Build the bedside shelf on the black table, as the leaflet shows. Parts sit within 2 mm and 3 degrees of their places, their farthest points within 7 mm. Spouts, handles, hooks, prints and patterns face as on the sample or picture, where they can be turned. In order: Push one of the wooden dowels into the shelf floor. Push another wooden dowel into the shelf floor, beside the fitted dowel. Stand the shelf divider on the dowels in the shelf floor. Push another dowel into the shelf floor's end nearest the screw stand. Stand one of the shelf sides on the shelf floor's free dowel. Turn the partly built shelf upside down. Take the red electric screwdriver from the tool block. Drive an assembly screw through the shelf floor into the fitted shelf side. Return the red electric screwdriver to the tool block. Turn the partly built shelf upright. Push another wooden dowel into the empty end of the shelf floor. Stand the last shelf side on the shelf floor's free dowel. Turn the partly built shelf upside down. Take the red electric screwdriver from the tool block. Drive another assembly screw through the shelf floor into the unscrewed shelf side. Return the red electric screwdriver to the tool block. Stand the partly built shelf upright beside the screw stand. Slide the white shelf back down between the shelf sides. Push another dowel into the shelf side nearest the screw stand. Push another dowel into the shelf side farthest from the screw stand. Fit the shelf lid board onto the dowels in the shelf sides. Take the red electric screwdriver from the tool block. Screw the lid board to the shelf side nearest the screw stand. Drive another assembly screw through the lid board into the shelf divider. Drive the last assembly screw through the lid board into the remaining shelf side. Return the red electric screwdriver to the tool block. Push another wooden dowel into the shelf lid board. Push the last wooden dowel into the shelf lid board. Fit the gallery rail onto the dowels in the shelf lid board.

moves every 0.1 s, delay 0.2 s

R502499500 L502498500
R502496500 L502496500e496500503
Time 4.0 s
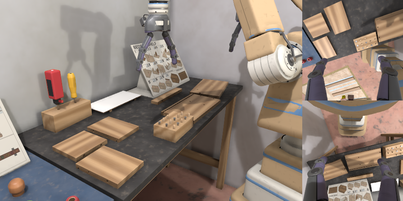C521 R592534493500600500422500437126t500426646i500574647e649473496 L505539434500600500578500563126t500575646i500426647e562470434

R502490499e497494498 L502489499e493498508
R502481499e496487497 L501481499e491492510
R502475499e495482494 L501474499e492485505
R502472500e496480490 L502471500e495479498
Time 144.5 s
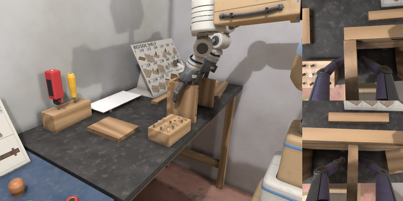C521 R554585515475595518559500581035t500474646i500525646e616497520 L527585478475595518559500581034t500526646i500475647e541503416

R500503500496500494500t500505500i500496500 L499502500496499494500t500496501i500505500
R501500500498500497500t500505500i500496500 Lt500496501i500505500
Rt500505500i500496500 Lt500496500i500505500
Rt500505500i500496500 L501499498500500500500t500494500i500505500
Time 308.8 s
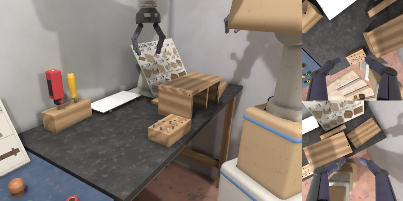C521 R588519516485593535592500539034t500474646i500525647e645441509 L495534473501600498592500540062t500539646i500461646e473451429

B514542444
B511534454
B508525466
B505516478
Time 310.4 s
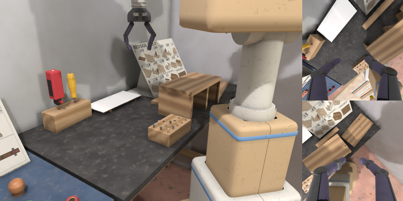C521 R588519515493593537598500519034t500474646i500525647e642440496 L487534491500600498598500522062t500539646i500461646e456450453

L473500487500476501500e486489485
L465500485501469501500e481489479
L460500482501464501500e480491476
L457500481500462501500e482490475
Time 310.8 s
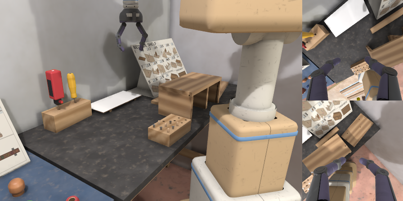C521 R588519515493593537598500519034t500474646i500525647e642440496 L476535487500600498585501553062t500539646i500461646e450446446

L457501481500461501500e482496474
L457501482500461501500
L459500482500463501500
L458500482500462501500
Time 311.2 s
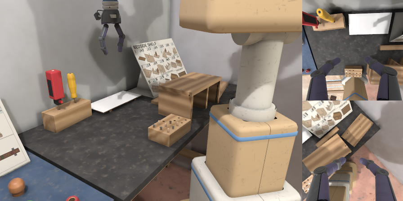C521 R588519515493593537598500519034t500474646i500525647e642440496 L458536480501600499544501590062t500539646i500461646e441444434

L457500482500461501500
L458501482500462501500
L459501481500463501500
L459500482500463502500
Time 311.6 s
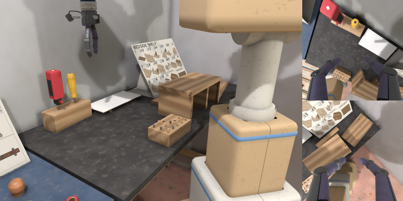C521 R588519515493593537598500519034t500474646i500525647e642440496 L439537472501600499489501599062t500539646i500461646e436448423

L458500482500462502500
L460502482500463501500
L462503483501465501500
L468504486501471501500
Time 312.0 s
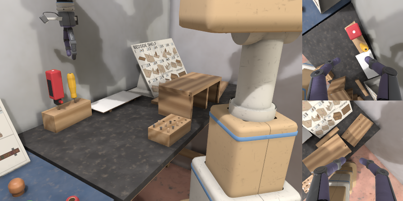C521 R588519515493593537598500519034t500474646i500525647e642441496 L421538465501600499439501579062t500539646i500461646e433450416

L475505489500477501500
L486503493500486501500
L494502496500493501500
L499500498
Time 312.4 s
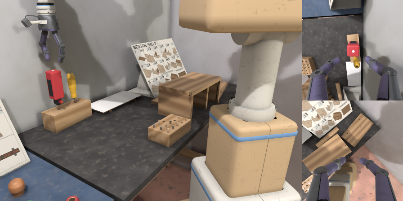C521 R588519515493593537598500519034t500474646i500525647e642441496 L410540460501600500416500554062t500539646i500461646e433452415

hold
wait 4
L503497499500499500500
hold
hold
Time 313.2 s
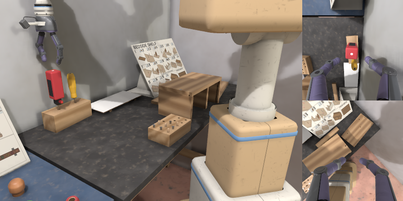C521 R588519515493593537598500519034t500474646i500525647e642441496 L409541460500600500415500552062t500539646i500461646e433453415

hold
L502501498500502500500
L502503498500503500500
L503507498500504500500
L503512497500505501500
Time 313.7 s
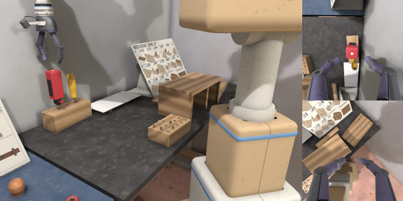C521 R588519515493593537598500519034t500474646i500525647e642441496 L410541460500600500415500553062t500539646i500461646e433453415

L503518497500506501500
L502522497500505500500e503507508
L502525498e504509510
L502527499501501500500e503510511
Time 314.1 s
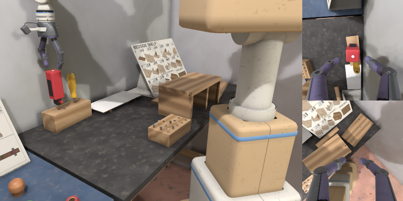C521 R588519515493593537598500519034t500474646i500525647e642441496 L410548460500600499419500559062t500539646i500461646e433455417

L502529498e504513511
L501527499e505516511
L501526499
L501524499
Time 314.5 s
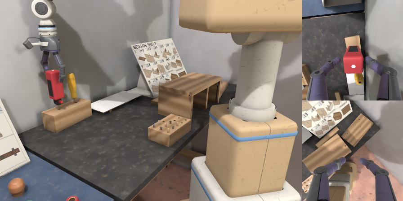C521 R588519515493593537598500519034t500474646i500525647e642440496 L410560459500600500420500560062t500539646i500461646e434461420

L502521499
L502516499
L501509499
L501504499t500495500i500505500
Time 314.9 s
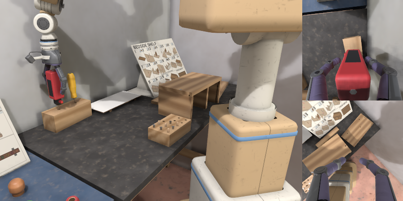C521 R588519515493593537598500519034t500474646i500525647e642441496 L410572460500600500420500560062t500539646i500461646e436467424

L502501499
Lt500495500i500505500
Lt500495500i500505500
Lt500495500i500505500
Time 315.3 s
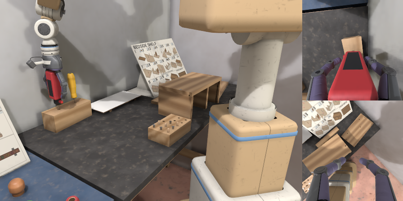C521 R588519515493593537598500519034t500474646i500525647e642440496 L410574460500600500420500560054t500535646i500465646e437468424

Lt500495500i500505500
Lt500495500i500505500
Lt500499500i500505500
Li500505500
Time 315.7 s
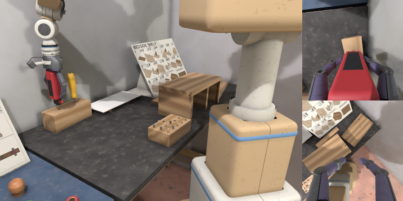C521 R588519515493593537598500519034t500474646i500525647e642440496 L410573460500600500420500560044t500531646i500470646e437468424

Li500505500
Li500505500
Lt500492498i500510498
L501499499t500472489i500535483
Lt500456477i500553462
Lt500453471i500558452
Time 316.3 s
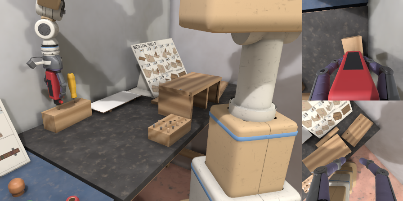C521 R588519515493593537598500519034t500474646i500525647e642440496 L410573460500600500420500560037t500530646i500476647e437468424

Lt500453472i500558452
hold
L502497498
hold
L502495498
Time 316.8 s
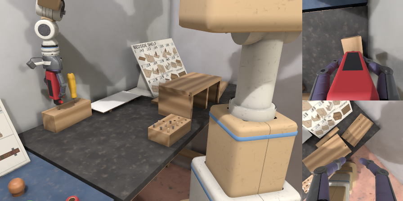C521 R588519515493593537598500519034t500474646i500525647e642440496 L410574460500600500420500560034t500527645i500476646e437468424

L502492498
L502487498
L502481499
L502472499
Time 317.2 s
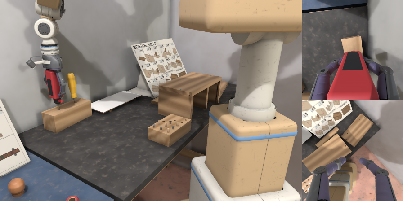C521 R588519515493593537598500519034t500474646i500525647e642440496 L410572460500600500420500560034t500527645i500476646e436466423

L502466499
L506463499
L512462499
L525465500
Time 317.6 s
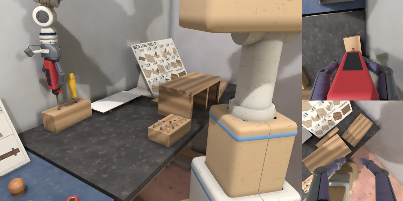C521 R588519515493593537598500519034t500474646i500525647e642440496 L410560460500600500420499560034t500527645i500476646e434460418

L536471501
L547479501
L557485501
L562489502e502494507
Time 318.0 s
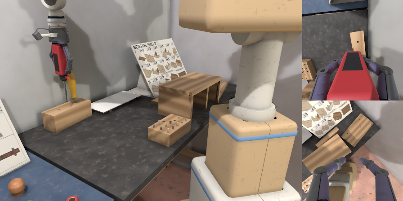C521 R588519515493593537598500519034t500474646i500525647e642441496 L424548460499600501420499560034t500527645i500476646e432455412

L563491502
L562492502
L562493501
L558493501
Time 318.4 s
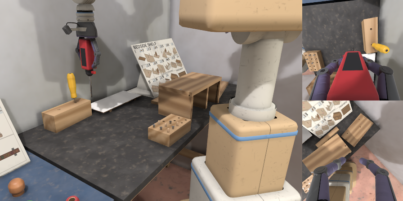C521 R588519515493593537598500519034t500474646i500525647e642440496 L449545461499600501420499560034t500527645i500476646e433453416

L549493501e512494530
L536495500
L525495500
L513497499
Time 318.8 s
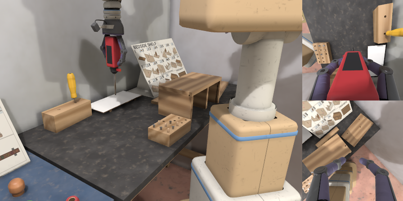C521 R588519515493593537598500519034t500474646i500525647e642440496 L469543462499600501420499560034t500527645i500476646e437451427

hold
L502498499
hold
hold
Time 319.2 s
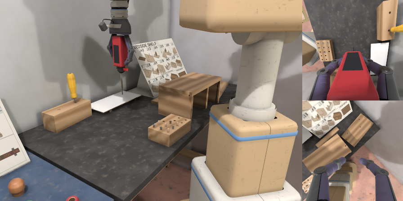C521 R588519515493593537598500519034t500474646i500525647e642440496 L472543462500600500420500560034t500527645i500476646e438451429

B497497500
B489489500
B480480500
B472472500
L505495497500501501500 B465466501
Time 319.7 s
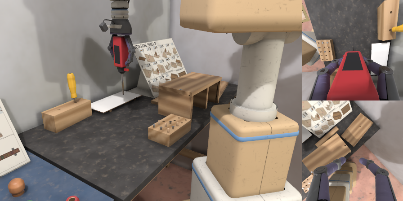C521 R591520513493593537598500519034t500474646i500525647e648440493 L475543461500600500420500560034t500527645i500476646e443451426

B461461501
B458458501
L499499500 B457458500
B460460500
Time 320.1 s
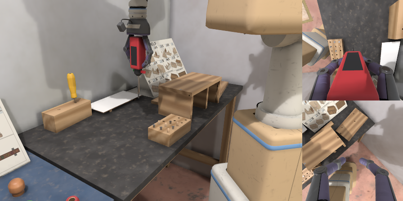C521 R609519500493593537598500519034t500474646i500525647e666440480 L494542448500600500420500561034t500527645i500476646e462451413

B464464500
B468468501
B476476500
B485485500
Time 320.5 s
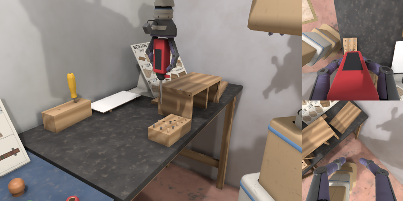C521 R628519488493593537598500520034t500474646i500525647e684441468 L513543435500600500420500560034t500527645i500476646e480451401

hold
hold
hold
hold
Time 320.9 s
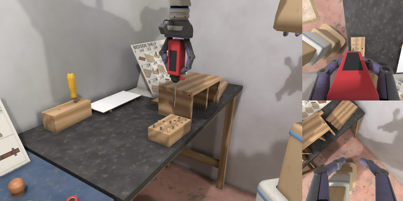C521 R635519483492593537598500520034t500474646i500525647e688441465 L519543431499600500420500560034t500527645i500476646e485451398

hold
hold
hold
hold
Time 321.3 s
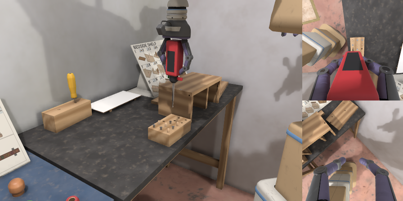C521 R634519483493593537598500520034t500474646i500525647e688440465 L518543431500600500420500560034t500527645i500476646e484451398

hold
hold
hold
L502499499
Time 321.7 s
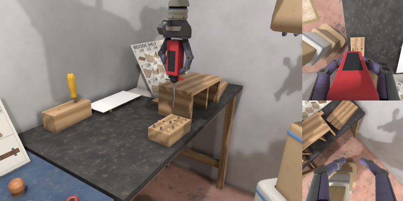C521 R634519484493593537598500520034t500474646i500525647e688440465 L518543431500600500420500560034t500527645i500476646e484451398

L502502500
L502506500
L502510500t500454473i500558451
L503513501
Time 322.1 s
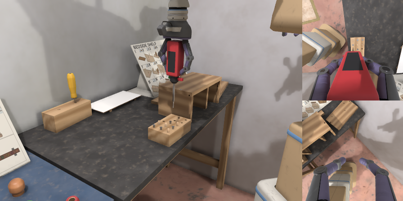C521 R634519484493593537598500520034t500474646i500525647e688440465 L519544431500600500420500560034t500527645i500476646e484452398

L504515501
L503515501
L503515501
L503512501
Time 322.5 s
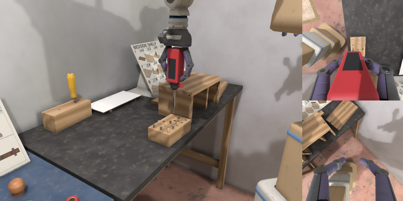C521 R634519484493593537598500520034t500474646i500525647e688440465 L519551432500600500420500560034t500527645i500476646e486456401

L503510500
L502506500
L502502500
hold
